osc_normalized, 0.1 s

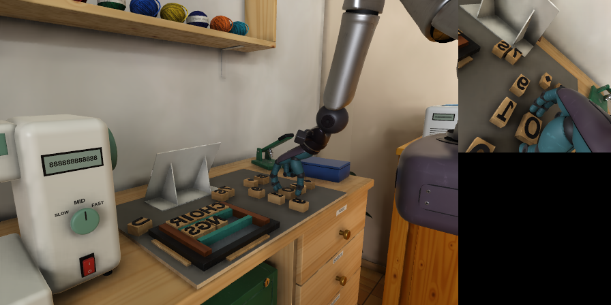R 482 -145 795, 0 0 -100, 100 -1 0, 52, tips 15 13 124, 24 80 126, 6 80 126, -10 40 66, -21 39 60. Base. Camera 63 521 1062, 69 -70 -20, -72 -70 -1

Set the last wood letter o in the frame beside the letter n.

[0.000, 0.000, 0.000, 0.000, 0.000, 0.000, 0.12, 0.000, 0.015, 0.000, 0.000, -0.016, 0.000, 0.000, -0.019, 0.000, 0.000, 0.000, 0.000, 0.000, 0.000, 0.000, 0.000, 0.000, 0.000]
